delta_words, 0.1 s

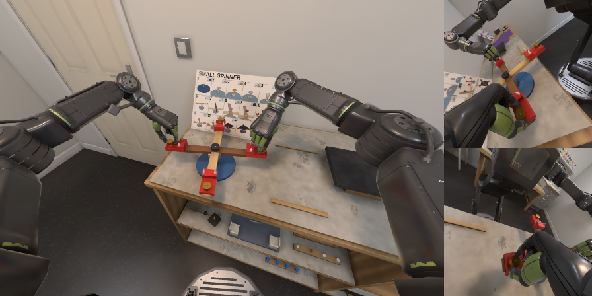R 152 377 396, 0 100 0, -68 0 -74, 12, tips 15 28 124, 15 66 126, 7 43 74, -10 40 66, -21 39 59. L -200 377 434, -1 100 -1, -98 0 20, 12, tips 16 -27 125, 15 -65 126, 7 -45 63, -10 -43 56, -22 -42 51. Base. Head 3 44. Camera 509, 0 69 72, 100 0 0

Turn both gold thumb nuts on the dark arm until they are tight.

R away 1 cw 4 close 4t499503500i500499500m500500500r500500499l500500499 L left 1 near 1 ccw 13 open 8t500506500i500493500m500501504r500501503l500502503 B500500500
